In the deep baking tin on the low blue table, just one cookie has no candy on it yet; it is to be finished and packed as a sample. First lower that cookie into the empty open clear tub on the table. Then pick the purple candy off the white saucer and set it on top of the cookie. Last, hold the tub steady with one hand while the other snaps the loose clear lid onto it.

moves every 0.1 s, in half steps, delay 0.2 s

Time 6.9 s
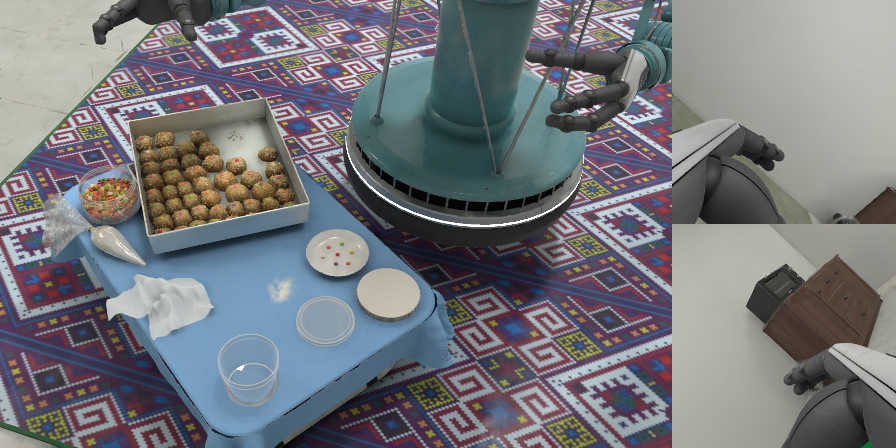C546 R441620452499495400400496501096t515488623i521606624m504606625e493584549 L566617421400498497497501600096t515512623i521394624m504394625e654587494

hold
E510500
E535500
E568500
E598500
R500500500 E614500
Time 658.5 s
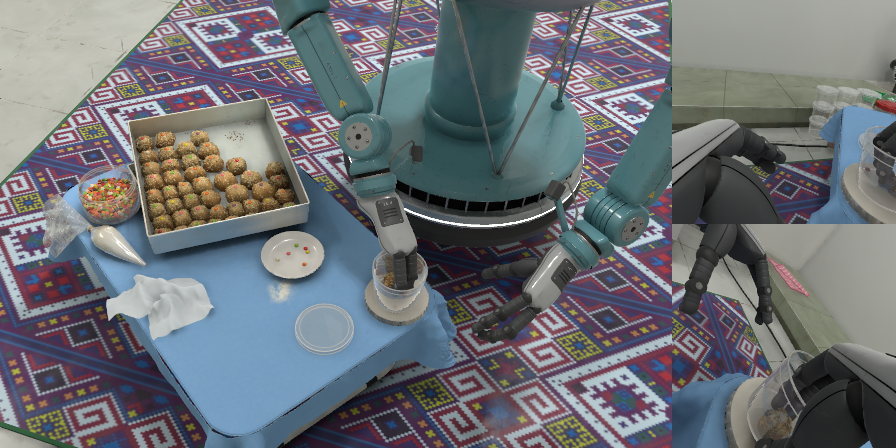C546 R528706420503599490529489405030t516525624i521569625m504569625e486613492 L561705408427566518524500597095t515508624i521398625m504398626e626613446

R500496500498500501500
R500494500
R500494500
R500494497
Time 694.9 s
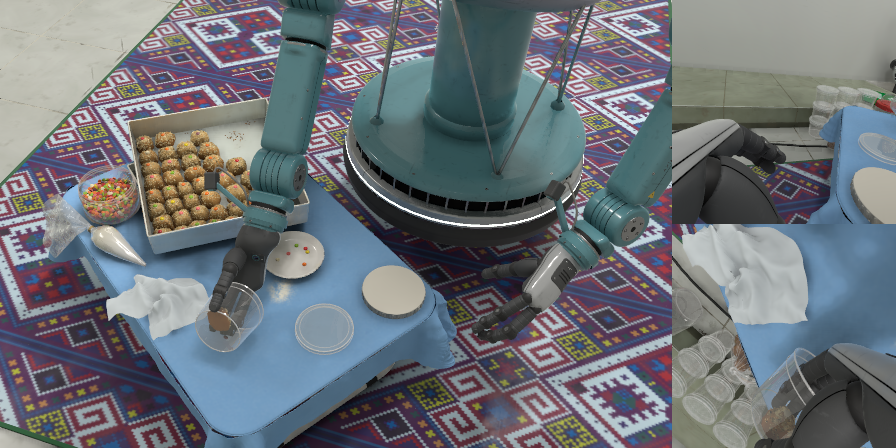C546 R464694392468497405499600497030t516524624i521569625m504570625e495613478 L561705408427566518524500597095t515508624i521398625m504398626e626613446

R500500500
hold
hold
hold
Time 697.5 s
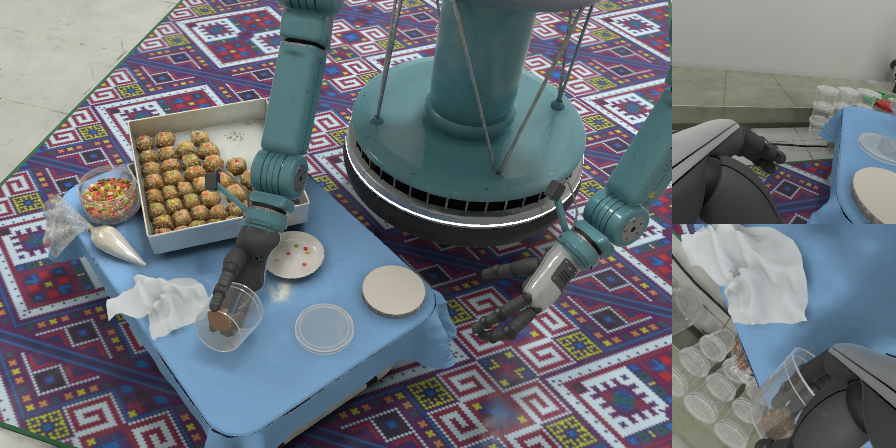C546 R464694392468496405498600497030t516524624i521570625m504570625e495613478 L561705408427566518524500597095t515508624i521398625m504398626e626613446

hold
hold
hold
hold
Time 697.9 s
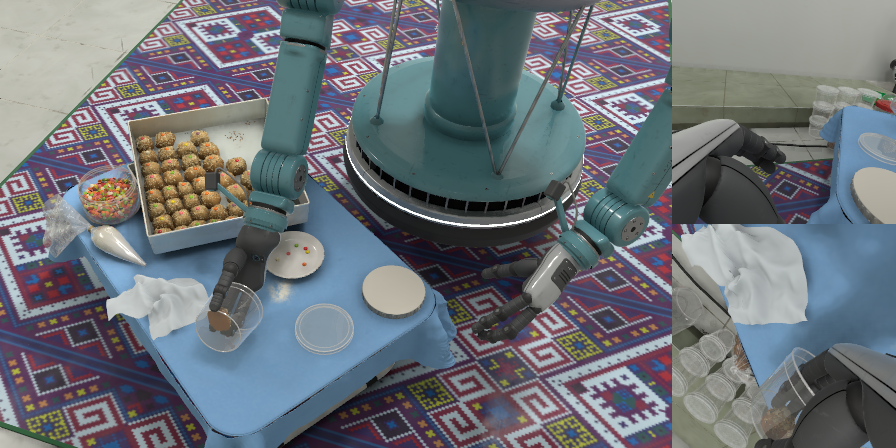C546 R464694392468496405498600497030t516524624i521570625m504570625e495613478 L561705408427566518524500597095t515508624i521398625m504398626e626613446

hold
hold
hold
hold
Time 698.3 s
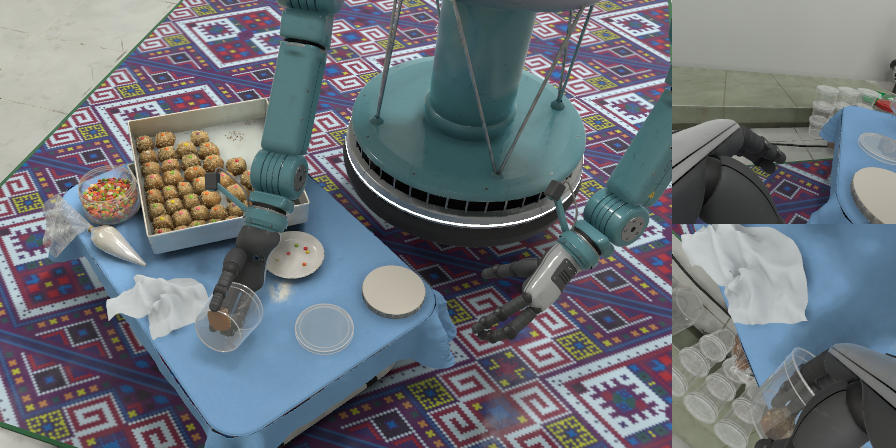C546 R464694392468496405498600497030t516524624i521570625m504570625e495613478 L561705408427566518524500597095t515508624i521398625m504398626e626613446

hold
hold
hold
hold
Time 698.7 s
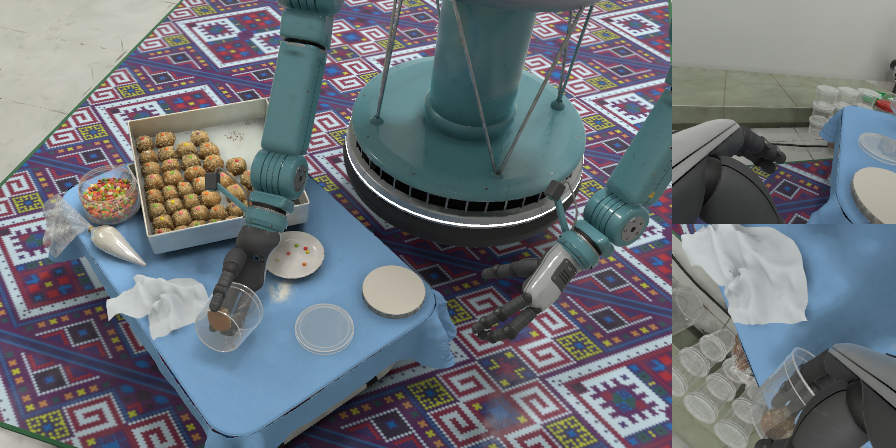C546 R464694392468496405498600497030t516524624i521570625m504570625e495613478 L561705408427566518524500597095t515508624i521398625m504398626e626613446

hold
hold
R500498500497498500500
R501498502496498501500
R500500503
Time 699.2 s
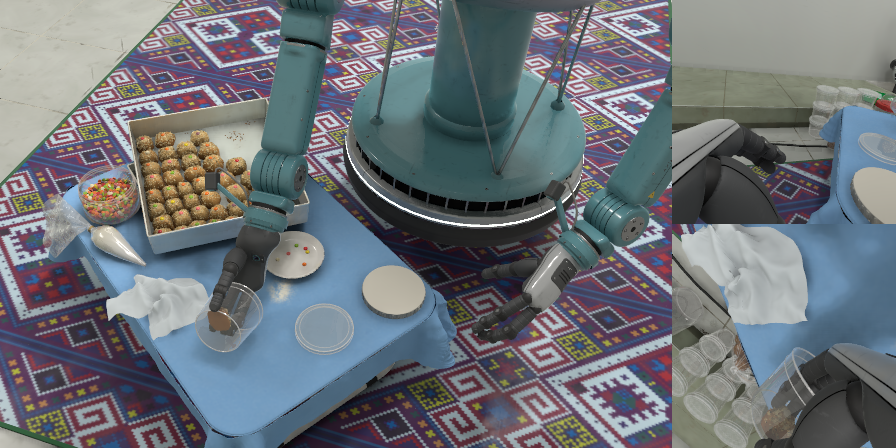C546 R464694392468496405498600496030t516524624i521570625m504570625e495613478 L561705408427566518524500597095t515508624i521398625m504398626e626613446

R501500502497500502500
Re492500499
R501500502496500501500
R500498503
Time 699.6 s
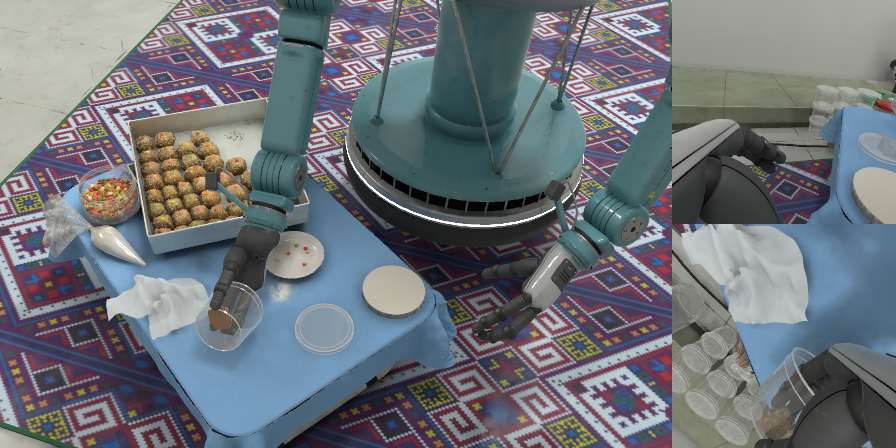C546 R464694393469493405497600494030t516524624i522570625m504570625e494613477 L561705408427566518524500597095t515508624i521398625m504398626e626613446

hold
R500500503498500501500
hold
R500500500498500501500
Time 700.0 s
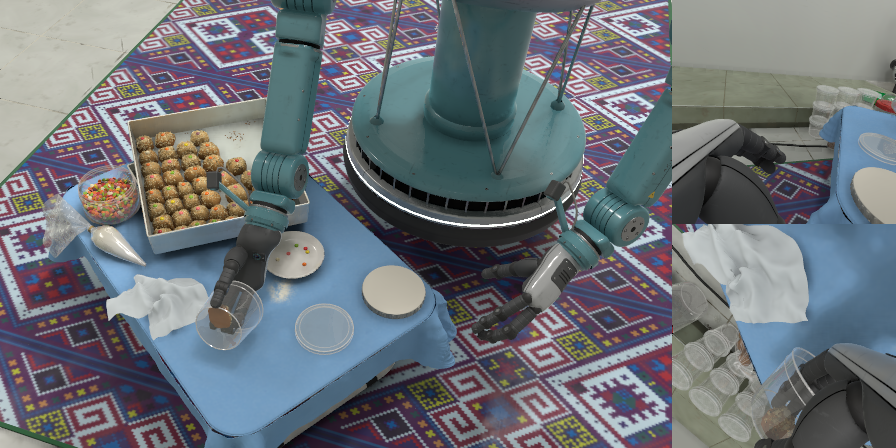C546 R464693393469491405497600492030t516524624i522570625m504570625e493613477 L561705408427566518524500597095t515508624i521398625m504398626e626613446

hold
hold
hold
hold
